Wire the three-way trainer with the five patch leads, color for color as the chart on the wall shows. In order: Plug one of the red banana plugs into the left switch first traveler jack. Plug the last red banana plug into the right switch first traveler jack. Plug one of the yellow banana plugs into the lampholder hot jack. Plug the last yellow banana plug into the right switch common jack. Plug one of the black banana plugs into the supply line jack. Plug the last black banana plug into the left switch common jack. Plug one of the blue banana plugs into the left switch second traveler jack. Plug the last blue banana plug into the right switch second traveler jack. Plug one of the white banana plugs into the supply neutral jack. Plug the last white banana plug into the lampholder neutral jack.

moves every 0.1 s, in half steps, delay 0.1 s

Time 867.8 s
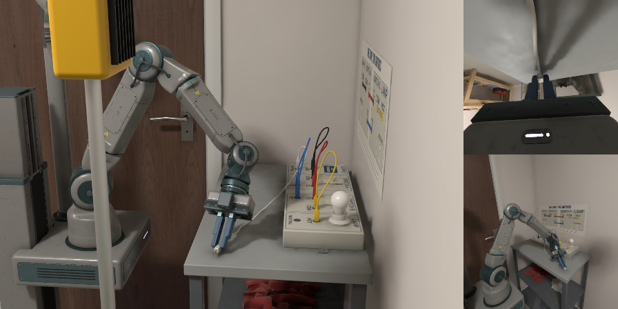C517 R491652565474578442591500459011e445555635

R512458516527526485500
R514460516528526483500
R519464515526526482500
R522466516526526482500
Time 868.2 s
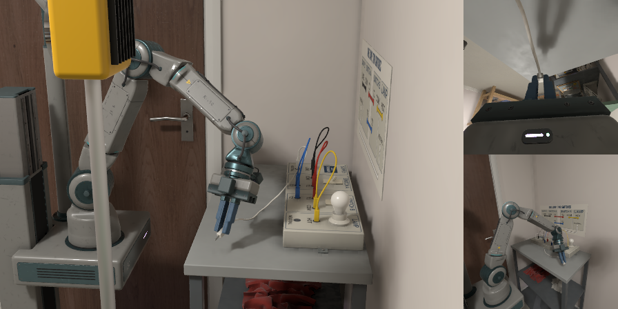C517 R494644568474588460584500445011e442553631

R525468515524528480500
R527470516524528480500
R529474516523526477500
R531478517521526477500
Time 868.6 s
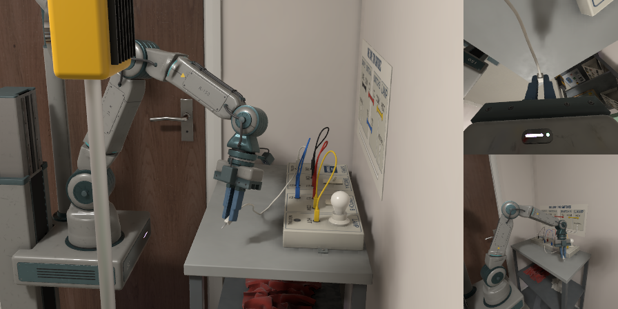C517 R499637571481596481572500430011e440553628

R535478516519526476500
R538480514519526476500
R539482515519526474500
R539484515518528472500
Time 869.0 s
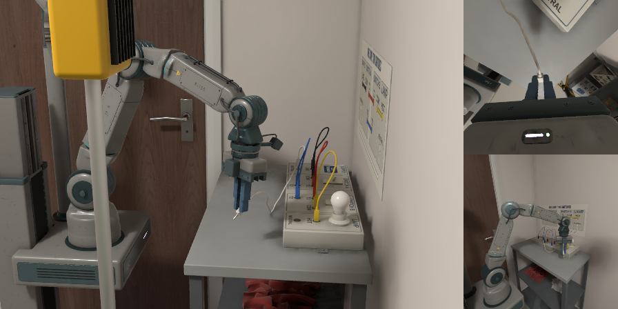C517 R506633575495600497558500419011e439552626

R541486515516526471500
R543488516514526473500
R543490516512526472500
R543492518510526470500
